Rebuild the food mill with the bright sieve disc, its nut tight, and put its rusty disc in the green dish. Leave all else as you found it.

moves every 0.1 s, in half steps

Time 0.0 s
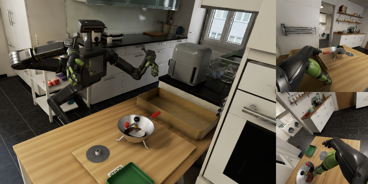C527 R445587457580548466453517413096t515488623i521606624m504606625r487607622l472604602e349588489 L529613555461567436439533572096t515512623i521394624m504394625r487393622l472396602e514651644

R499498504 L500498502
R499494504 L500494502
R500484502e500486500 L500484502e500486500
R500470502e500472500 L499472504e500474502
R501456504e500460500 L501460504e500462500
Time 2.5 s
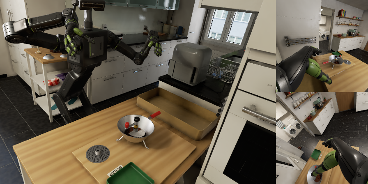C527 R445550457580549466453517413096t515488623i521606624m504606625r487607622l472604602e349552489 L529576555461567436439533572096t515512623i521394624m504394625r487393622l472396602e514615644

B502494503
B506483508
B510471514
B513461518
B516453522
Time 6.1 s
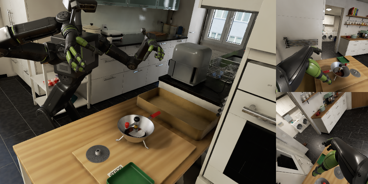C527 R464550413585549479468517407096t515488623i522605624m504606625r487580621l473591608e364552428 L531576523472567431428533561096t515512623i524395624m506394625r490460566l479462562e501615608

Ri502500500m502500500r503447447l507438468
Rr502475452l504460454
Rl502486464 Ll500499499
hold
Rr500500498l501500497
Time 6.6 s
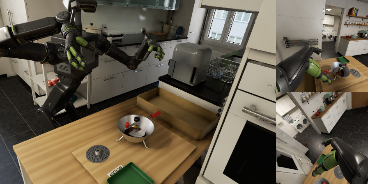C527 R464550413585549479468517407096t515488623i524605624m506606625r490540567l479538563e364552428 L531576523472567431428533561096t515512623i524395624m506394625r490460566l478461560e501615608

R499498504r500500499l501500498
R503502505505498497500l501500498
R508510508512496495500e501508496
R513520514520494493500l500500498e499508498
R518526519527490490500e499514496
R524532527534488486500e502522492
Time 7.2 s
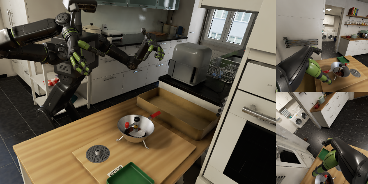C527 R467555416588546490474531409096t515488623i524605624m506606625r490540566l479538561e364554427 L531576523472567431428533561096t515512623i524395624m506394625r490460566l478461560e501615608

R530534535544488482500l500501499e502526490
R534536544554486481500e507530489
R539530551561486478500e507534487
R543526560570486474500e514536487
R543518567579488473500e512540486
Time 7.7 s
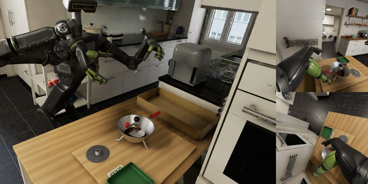C527 R478563428595524521495576436096t515488623i524605624m506606625r490540566l478539560e366562424 L531576523472567431428533561096t515512623i524395624m506394625r490460566l478461560e501615608

R544504569589490473500e518540486
R546492569597490475500e525544484
R547480566603492477500e529542485
R547466557609496478500e533538486
R546460547615498484500e536540487
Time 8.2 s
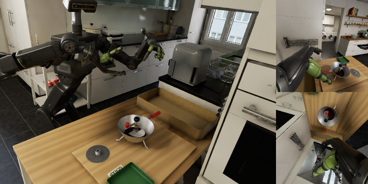C527 R491558446593476528518596523096t515488623i524605624m506606625r490540566l478539560e372573420 L531576523472567431428533561096t515512623i524395624m506394625r490460566l478461560e501615608

R547456533620500491500e545538487 Le500500500
R554458516624500498500e551536486
R559464503627502503500e554530489
R564484491625504511500e554526491
R570502485623506521500e560516492
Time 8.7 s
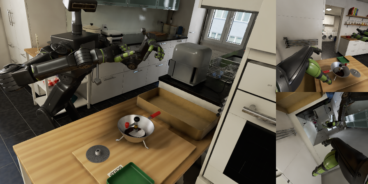C527 R506549446593466486521518596096t515488623i524605624m506606625r490540566l478539560e385582417 L531576523472567431428533561096t515512623i524395624m506394625r490460566l478461560e501614608

R577522482621508528500
R578542485615510533500
R574564492608512540500
R570586499602516546500e565500504
R560598507594520551500e564496506
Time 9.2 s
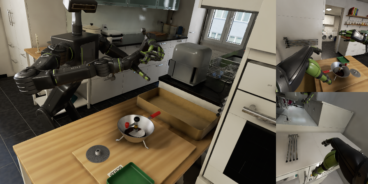C527 R527565441592526469540434564096t515488623i524605624m506606625r490540566l478539560e402583417 L531576523472567431428533561096t515512623i524395624m506394625r490460566l478461560e501615608

R549612517585522555500e562490507
R534614521575526554500e556484508
R517612523564528555500e551478509
R501604521552530554500e549476510
R486592515541532552500e541478510 Le500498500
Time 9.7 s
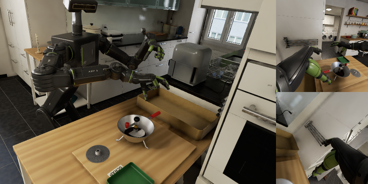C527 R534598447558580488581442503096t515488623i524605624m506606625r490540566l478539560e417578419 L531576523472567431428533561096t515512623i524395624m506394625r490460566l478461560e501615608

R474576506531532549500e532478510 Le500498500
R466560497522530545500e525482508
R461546498514526541500e521484507
R459536500509522537500e517484506
R462528503508516533500e515486506
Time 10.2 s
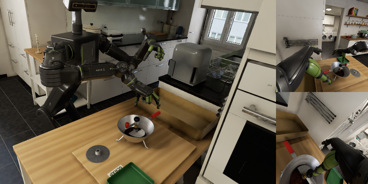C527 R524615447520598496594480471096t515488623i524605624m506606625r490540566l478539560e422573421 L531576523472567431428533561096t515512623i524395624m506394625r490460566l478461560e500614609

R466522504507514529500e513490505
R472512503505512522500e509488504
R477510502502508517500
R485504502501504511500
R491500504
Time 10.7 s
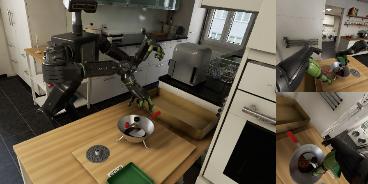C527 R517619448501600500592499462096t515488623i524605624m506606625r490540566l478539560e424571422 L531576523472567431428533561096t515512623i524395624m506394625r490460566l478461560e501615609

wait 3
R500498502
hold
hold
R497496503
hold
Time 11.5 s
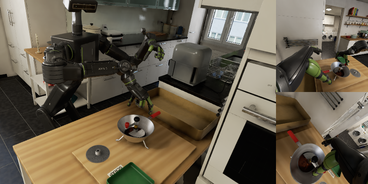C527 R516619448500600500592500462096t515488623i524605624m506606625r490540566l478539560e424571422 L531576523472567431428533561096t515512623i524395624m506394625r490460566l478461560e501615608

hold
hold
Rt500510501i500486501m500489500 L484518483501494502500t500490501i500514501m500511500
Rt500512501i500485501m500488500 L470540464502486507500t500488501i500515501m500512500
Rt500513501i500487500m500488500 L456560444505480512500t500487501i500513500m500512500
Rt500512500i500489500m500488500 L449574433507476514500t500488500i500511500m500512500
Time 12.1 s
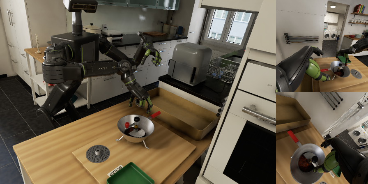C527 R516619448500600500592500462079t515499624i524591625m506595625r490540566l478539560e424571422 L526584516475567430421528554079t515501624i524409625m506405625r490460566l478461560e498620606

Rt500513500i500488500m500488500 L444580426507474514500t500487500i500512500m500512500
Rt500512500i500489500m500488500 L444580426507474514500t500488500i500512500m500512500
Rt500510500i500495500m500490500 L444580428506474516500t500488500i500511500m500512500
Rt500504500i500497500m500495500 L444580428506474516500t500489500i500511500m500512500e481518460
Rt500503500m500496500 L444578428507474514500t500490500i500505500m500511500e504492474
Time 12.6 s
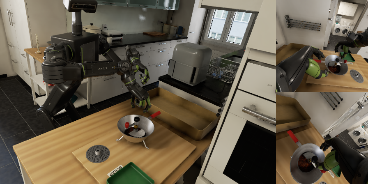C527 R516619448500600500592500462049t515515624i524579625m506579625r490540566l478539560e424571422 L511607495482569429407512535043t515483624i524426626m506424625r490460566l478461560e490630594

Rt500504500i500496500m500497500r500500499 L451574434507474512500t500492500i500504500m500505500e497496462
Rt501518497i499490499m500490498r500500497l501500498 L459560448505480512500t500497500i500502500m500504500e479512451
Rt500501500i500501500m501500500r501500500l501500500 L471542462504486509500t500501500m500501500e476516457
Ri500503500m500502500r500500501 L484522482503492505500t501491498i499506499m500507498r500500498l501500499e486508476
Rt499491501m500505501l500500501 Lt500499500i500501500m501500500r501500500
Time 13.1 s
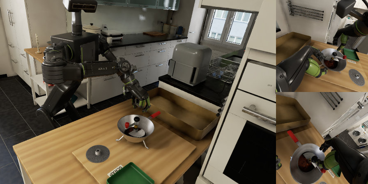C527 R516619448500600500592500462039t515521624i524575625m506575625r490540566l479539559e424571422 L503621482488571430402503519030t515476624i524432625m506431625r490460566l479461560e487632585

Li500499500
Lr500500501
Lm500499500l500500501
hold
L498496501
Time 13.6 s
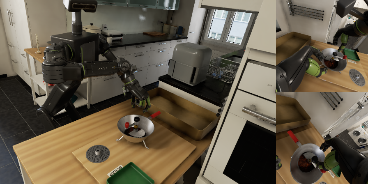C527 R516619448500600500592500462045t515517624i524577625m506577625r490540566l479539560e424571422 L503621482488571430402503519030t515476624i524431625m507431625r490460566l479461560e487632585

R498496501 L497494503
hold
hold
hold
R498502501500516500500t500501500i500499500m500499500 L500508500497510489500
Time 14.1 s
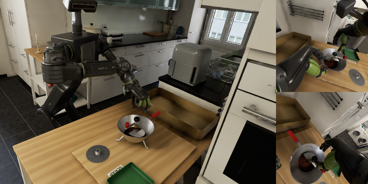C527 R516619448500600500592500461045t515517624i524577625m506577625r490540566l479539560e424571422 L503621482488571430402504520030t515476624i524431625m506431625r490460566l479461560e487632585

R496508501500534500500 L503520497495522478500
R496512501498550501500 L506530493493534469500
R498514501498562501500 L506536491491542461500
R498516500498566500500e549498525 L506540491490546458500
R496516499498568500500 L507542489488548456500
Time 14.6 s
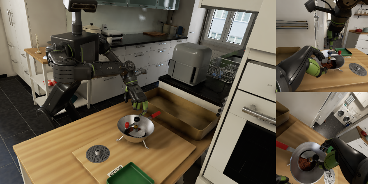C527 R516624447500600500560500420044t515518624i524576625m506576625r490540566l479539560e433571426 L505631479487570430422536551030t515476624i524431625m506431625r490460566l479461560e489632597

R496516499498570500500 L505542487488548458500
R496518501498568500500 L505540487489544460500
R496516499498568500500 L504536484493534469500
R496516499500566500500e548508537 L501534482495522478500
R496520501500558500500e539504533 L495530478497514487500
